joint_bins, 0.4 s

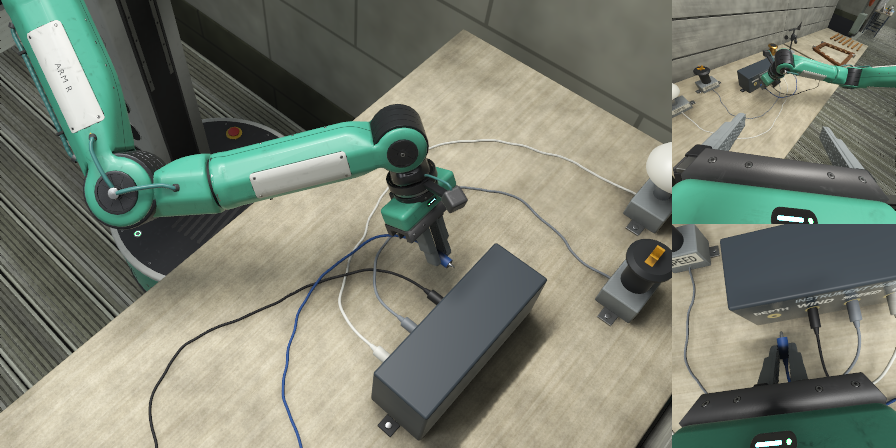R joints 47 26 -49 85 -151 84 50, 732 -195 69, 45 -8 -89, -17 -98 1, 14. L joints 33 34 -10 131 -99 84 -8, 495 134 347, 32 -80 -50, -92 -38 3, 110. Torso joints 724. Camera 889 -692 932, -30 44 -84, 84 55 -1

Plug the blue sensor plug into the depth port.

133 126 120 119 131 123 130 0 128 128 128 128 128 128 128 255 128
